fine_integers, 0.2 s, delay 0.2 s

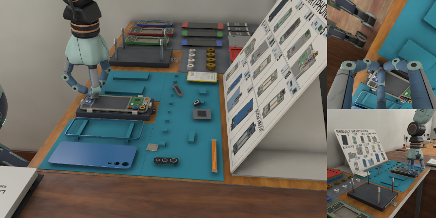R 296 -9 20, -5 9 -100, 100 1 -5, 10, tips 0 -14 133, 12 7 132, -11 5 130. Base. Camera 559 -768 399, -11 87 -47, 99 12 0
29595,-949,1964,-21475,-21610,-408,1034,0,-1393,13289,1186,698,13239,-1051,540,12999,0,0,0

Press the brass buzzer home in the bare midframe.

29515,-860,3556,-21466,-21587,-403,1255,0,-1397,13291,1149,669,13257,-1258,746,13409,10,3,1
